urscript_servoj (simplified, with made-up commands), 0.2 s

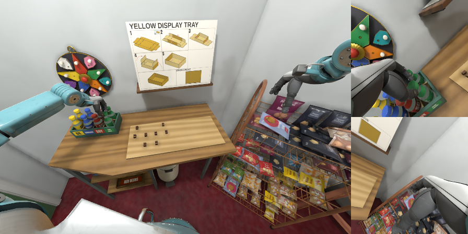R joints 74 39 -41 97 50 -99 36, 565 -253 338, 0 0 -100, 100 0 0, 96, tips 15 -12 123, 21 106 124, 4 106 125. L joints 22 74 -20 93 55 -56 36, 488 539 153, 3 -2 -100, -93 -37 -2, 21, tips 15 -28 124, 21 -66 125, 4 -63 125. Torso joints 384. Base. Camera 123 22 594, 69 19 -70, 26 -96 0
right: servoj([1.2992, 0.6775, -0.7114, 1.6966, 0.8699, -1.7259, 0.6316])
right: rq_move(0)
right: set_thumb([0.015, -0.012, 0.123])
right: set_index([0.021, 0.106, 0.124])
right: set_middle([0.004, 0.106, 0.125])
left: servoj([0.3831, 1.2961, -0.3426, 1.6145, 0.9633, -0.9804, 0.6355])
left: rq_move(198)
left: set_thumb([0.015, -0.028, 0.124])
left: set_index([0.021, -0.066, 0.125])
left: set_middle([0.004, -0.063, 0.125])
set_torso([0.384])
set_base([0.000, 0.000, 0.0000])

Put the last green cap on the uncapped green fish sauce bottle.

left: servoj([0.3756, 1.2890, -0.3462, 1.6085, 0.9543, -0.9690, 0.6366])
left: rq_move(238)
left: set_thumb([0.015, -0.038, 0.122])
left: set_index([0.021, -0.061, 0.124])
left: set_middle([0.004, -0.058, 0.124])
set_base([0.000, 0.000, -0.0002])
